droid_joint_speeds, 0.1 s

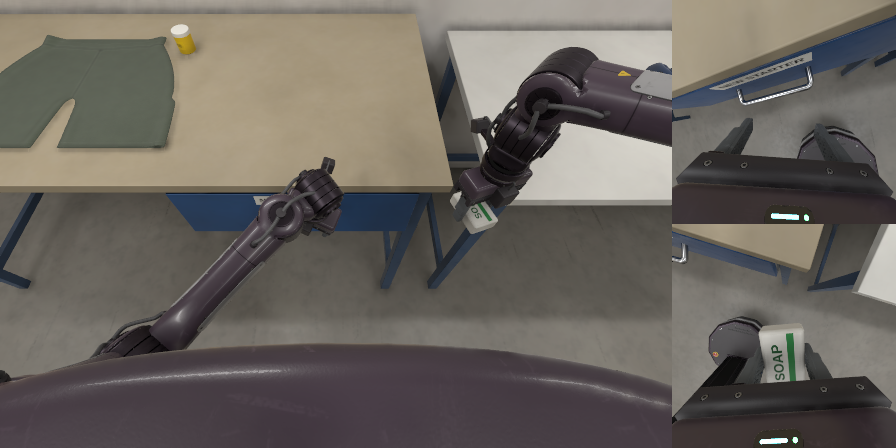R joints 96 55 -110 103 -74 0 117, 462 -273 286, 0 0 -100, 34 -94 0, 52. L joints 15 11 -40 95 -12 -94 29, 487 67 191, 27 19 -95, -32 -91 -27, 88. Torso joints 817. Base. Head 0 60. Camera 122 -2 831, 49 0 -87, 0 -100 0

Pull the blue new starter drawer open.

[0.00, 0.00, 0.00, 0.00, 0.00, 0.00, 0.00, 0.64, 0.21, 0.42, -0.55, 0.05, -0.07, 0.28, 0.09, 0.24, 0.000, 0.000, 0.000, 0.00, 0.00, 0.00]
